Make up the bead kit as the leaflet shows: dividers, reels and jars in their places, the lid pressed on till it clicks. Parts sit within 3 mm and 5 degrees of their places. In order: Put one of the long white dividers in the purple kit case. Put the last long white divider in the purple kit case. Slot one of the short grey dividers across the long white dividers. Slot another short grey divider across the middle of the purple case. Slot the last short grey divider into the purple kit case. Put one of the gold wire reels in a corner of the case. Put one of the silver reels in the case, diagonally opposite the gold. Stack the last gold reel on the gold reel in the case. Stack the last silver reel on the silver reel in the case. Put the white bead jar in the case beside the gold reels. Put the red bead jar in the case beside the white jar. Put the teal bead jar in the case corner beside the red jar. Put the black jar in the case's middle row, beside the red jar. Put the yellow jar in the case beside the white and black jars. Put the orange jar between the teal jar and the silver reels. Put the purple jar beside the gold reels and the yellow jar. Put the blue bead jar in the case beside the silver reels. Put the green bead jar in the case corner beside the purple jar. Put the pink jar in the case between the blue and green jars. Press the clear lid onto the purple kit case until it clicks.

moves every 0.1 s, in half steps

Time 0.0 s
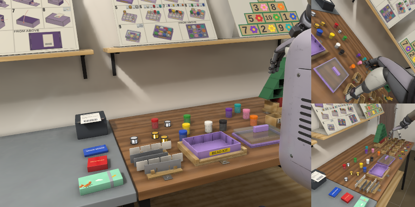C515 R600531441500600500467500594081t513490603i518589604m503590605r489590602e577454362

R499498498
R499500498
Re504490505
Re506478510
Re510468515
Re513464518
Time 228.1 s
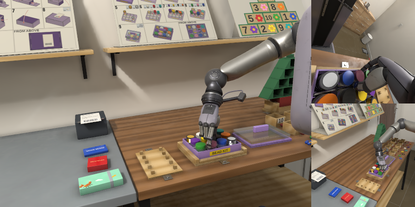C515 R539577419500600500454500411021t512516605i513562605m505536557r491535551e613502436

Rm500500505r500499505
Rm500500504
Rr500500502
Rm500500502
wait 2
R500486497
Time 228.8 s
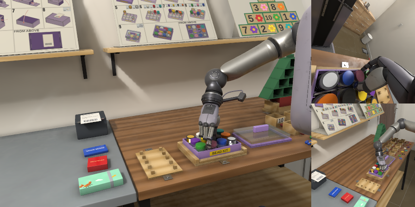C515 R539577419500600500454500411021t512516605i513563605m506536562r491534555e613502436

R500472497
R499466498
R499470498
R499482498
hold
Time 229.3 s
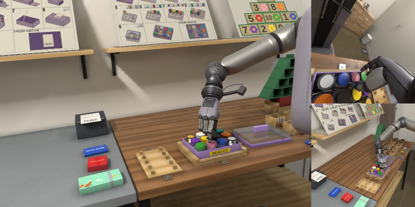C515 R539572419500600500454500411021t512516605i513563605m506536562r491534555e614499436

hold
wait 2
Rt500497501i501504501m500500504
Rt500489501i502513501m499504519
Rt500481500i504518501m498524537
Rt500478498i505521498m498546537
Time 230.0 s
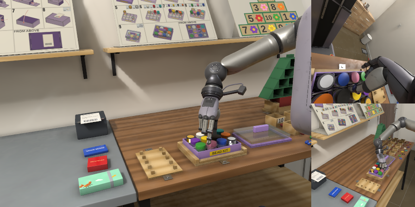C515 R539572419500600500454500411049t512502606i515579607m503547592r491534555e614499436

Rt500484497i506514497m499544522
Ri504507498m502532506
Rm502515500
hold
hold
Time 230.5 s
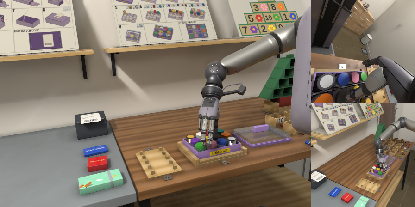C515 R539572419500600500454500411081t512490603i520588605m505589605r491534555e614499436

R518486508500496500500
R536476519500490500500
R551474530500482500500
R556482533500474500500
R567490540500466500500
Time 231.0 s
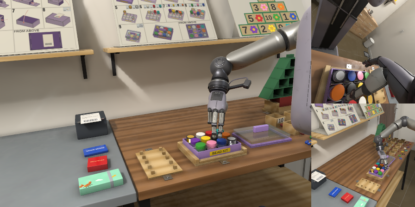C515 R547568424499600500464500407081t512490603i520588605m505590605r491534555e620498435

R578494549502460499500e537508494
R594496558500458497500
R608498565500456497500
R615498570500456497500
R612498569502456499500
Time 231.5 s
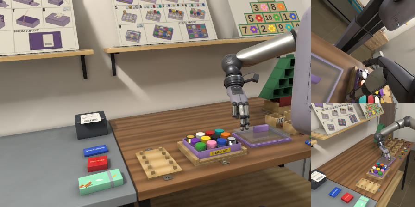C515 R568568437500600500495500400081t512490603i520588605m505590605r491534555e629499433

R598500560500456497500
R585502551500458497500
R572506543500464497500
R563512538500474500500e519512494
R546520528500482500500
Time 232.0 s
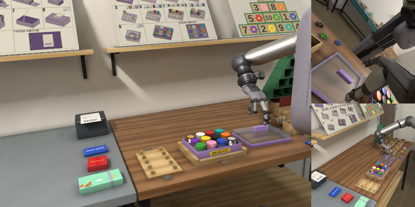C515 R585569447500600500520500402081t512490603i520588605m505590605r491534555e634500432

R531524518
R515518508502494499500
hold
hold
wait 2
Rt500511502i500495501m500495500
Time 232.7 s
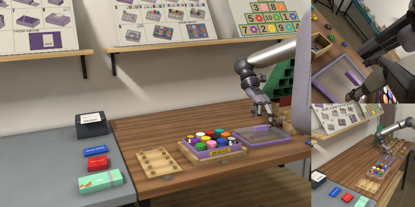C515 R588572449500600500524500403081t512490603i520588605m505590605r491534555e635501431

Rt500517502i500488501m500488500
R499500498t500516501i500489500m500488500
Rt500512500m500488500
Rt500511500i500493499m500488500
Rt500509500i500489500m500488500
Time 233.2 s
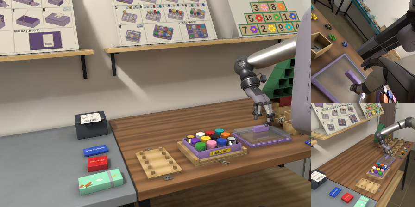C515 R588573449500600500524500403051t512510605i520574605m505573605r491534555e635502431

Ri500488500m500488500
Rt500504500i500489500m500495500
Rt500503500i500494500m500495500
Rt500503500m500497500
Rt501503499i500498499m500496499
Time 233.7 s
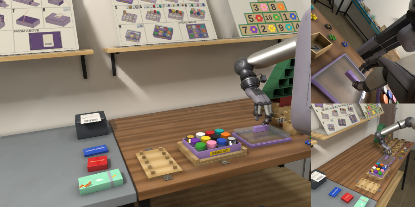C515 R588573449500600500524500403031t512517605i520560606m505561605r491534555e635502431

Rt500500499i500499500m500499500
Rt500501500
Ri500501500
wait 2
R499508498
R499518498
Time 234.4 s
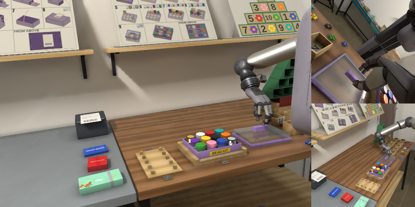C515 R588573449500600500524500403028t513519605i520560605m505560605r491534555e635502432

R500528500
R500530500
R500526500
R500522500
hold
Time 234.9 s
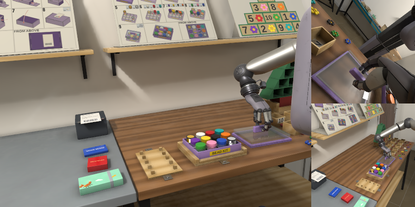C515 R588579449500600500524500403028t513519605i520560605m505560605r491534555e633503432

hold
hold
Rt500504500i500497500m500496500
Rt500505500i500496500m500495500
Rt500505500i500496500m500495500
R499500498t500504500i500496500m500495500
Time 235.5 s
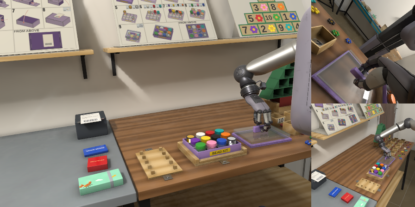C515 R588579449500600500524500403020t513524605i520556605m505556605r491534555e633504432

Rt500504500i500496500m500495500
Rt500504500i500496500m500495500
R499498498t500504500i500496500m500495500
Rt500505500i500496500m500494500
Rt499500500i500496500m500500499
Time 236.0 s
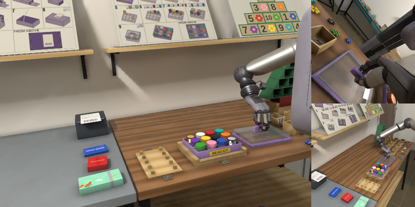C515 R588580449500600500524500403010t513528605i520551605m505550606r491534555e633504432

Ri500495500
Rt500505498i500499499m500496498
Rt501511497i499498499m500493498r500500499
Rt502515495i499497498m500492498r500500497
Ri499496499
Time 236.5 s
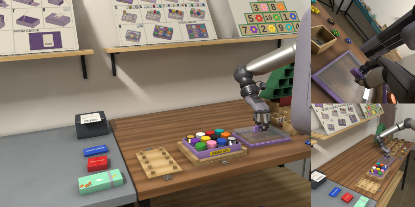C515 R588580449500600500524500403008t513529605i520549605m505549605r491534554e633504432

Rt501513496
Ri499495498r500500498
Rr500500498
hold
Ri499496499r500501498
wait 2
R499480498r500501498
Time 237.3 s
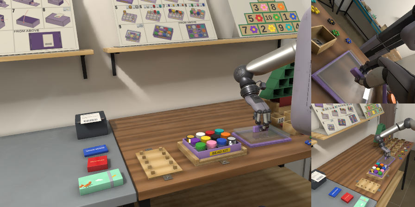C515 R588580449500600500524500403008t513529605i520549605m506549606r491535549e633504432

R499460498
R497436497
R492424494m499492496r500501499
R470420484500498500500
R440426471499496498500
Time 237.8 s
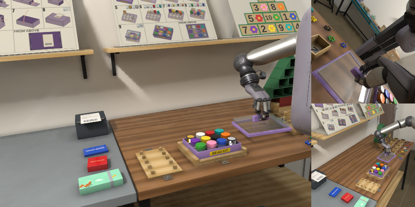C515 R587568449500600500524500403007t513529605i520550605m505548606r491536547e635499431

R408446459499494498500e451480514
R390466450e428490521
R380486446500496500500e417496520
R377494445500496500500e408496517
R376498444e400502513
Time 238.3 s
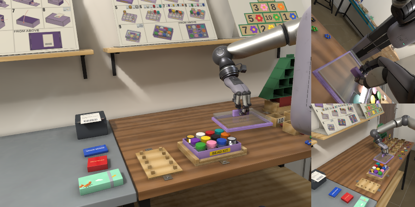C515 R565561440501600500527500404007t513529605i520550605m505548605r491537547e620496435

R379500444498496501500
R384506447500496503500
R400510452
R427518466501496502500
R457520479
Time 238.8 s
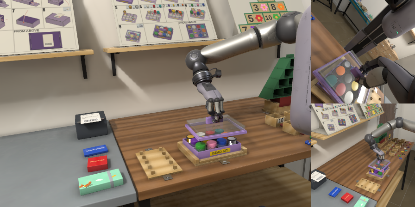C515 R542562430500600500530500405007t513529605i520550605m505548605r491537547e600498436

R482516489
hold
R500502497t500512496
hold
hold
hold
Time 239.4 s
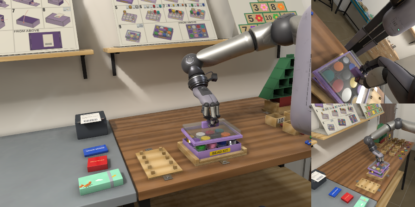C515 R540565429500600500531500405007t513529605i520550605m505548605r491537547e598499436

hold
R500500497497494500500
R500502497493488501500
R500510497493486501500
R500516497496490501500
R500522497t499511496m500492496
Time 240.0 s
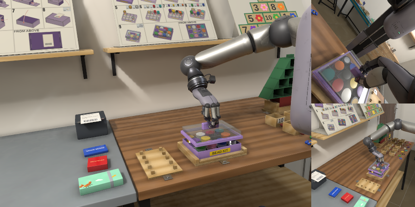C515 R540566429500600497537497407007t513529605i520550605m505548605r491537547e596500435

R500522497500498500500
R500514497
hold
hold
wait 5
R500500497502502499500
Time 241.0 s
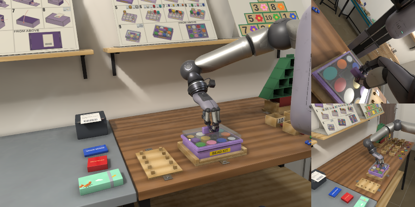C515 R540569429500600496538497407008t513529604i519549605m506548605r491537547e596501435

R500502497502504499500
hold
R500504497
R500504497
R500506497
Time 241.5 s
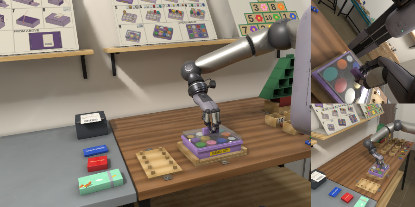C515 R540570429500600497536497407008t513529604i519549605m506548605r491537547e596502435

R500506497
R500506497
R499508498
R499510498
R500514497
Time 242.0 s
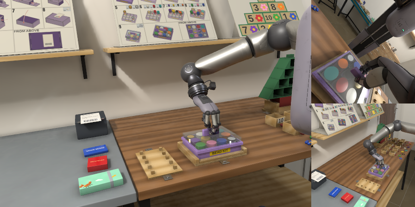C515 R540572429500600497536497407007t513529604i519549605m506548605r491537547e595502435

R500518497
R500522497
R499524498
R499528498
R497500500500500500500t501514496m499495499
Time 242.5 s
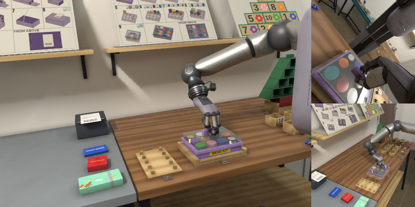C515 R540573429500600497536498407007t513528604i519548605m505547604r491537547e595503435

R499500498
hold
hold
Rt501512496i499495498m500493497
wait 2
R499502496
R499500496
hold
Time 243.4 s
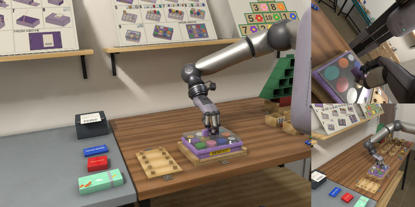C515 R540572429500600497536498407007t513528604i519549605m505548605r491537547e595502435

hold
R499498498
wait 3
Rt500510497i500497499m500494498
R500500497t500504499i500499499m500498499
Rt500499500i500501500m500501500
Rt500498500i500502500m500502500
Rt500497500i500503500m500503500
Rt500496500i500504500m500504500
R499500496t500491500i500509500m500510500r500498503
Rt500493500m500509500r500499504
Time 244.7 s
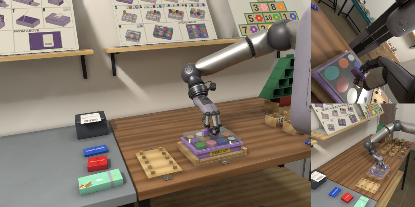C515 R540572429500600497536497407019t513522605i519555605m505554605r491536547e596502435

Rm500507500r500499504
Rr500499505
hold
Rr500499504
hold
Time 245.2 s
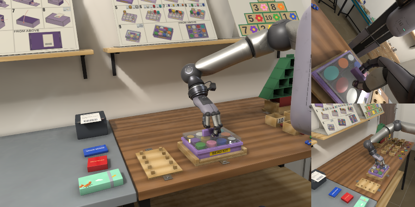C515 R540572428500600497536497407030t513518605i519560605m505561605r491534554e595502435

R500486500
R500470500
R498450504
R494436508502500499500
R490420516
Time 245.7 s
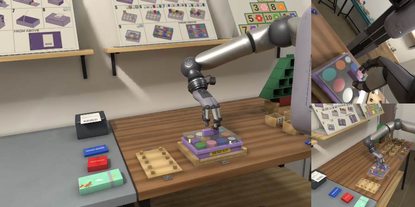C515 R540566429500600497536498407030t513518605i519560605m505561605r491534556e596499435

R487406525504500499500
R488404526
R489412523
R490434516502500499500
R494456511
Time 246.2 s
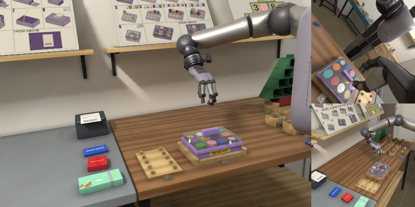C515 R538548435500600499536499407030t513518605i519560605m505561605r491534556e595491434

R495476504
hold
R499496498
hold
hold
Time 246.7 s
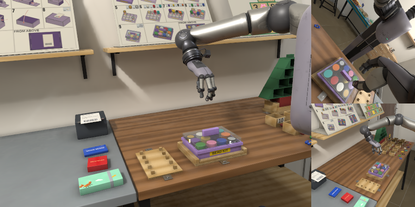C515 R538545435500600499536499407030t513518605i519560605m505561605r491534556e594490433

hold
hold
hold
hold
hold
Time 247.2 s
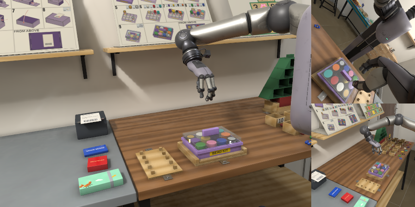C515 R538545435501600499536499407030t513518605i519560605m505561605r491534556e594490433

done
